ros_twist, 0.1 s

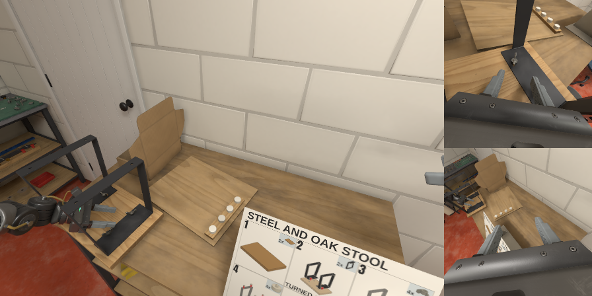R 483 -318 470, 58 58 -57, 71 -70 0, 70. L 529 494 58, 42 -72 -55, -86 -51 0, 55. Base. Camera 137 16 730, 78 14 -60, 18 -98 0

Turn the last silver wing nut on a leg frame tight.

right_twist: {linear: {x: 0.000, y: 0.000, z: 0.000}, angular: {x: 0.00, y: 0.00, z: 0.00}}
right_gripper: {position: 0.070}
left_twist: {linear: {x: -0.107, y: -0.046, z: 0.000}, angular: {x: 0.00, y: 0.00, z: 0.00}}
left_gripper: {position: 0.056}
cmd_vel: {linear: {x: 0.000, y: 0.000}, angular: {z: 0.00}}
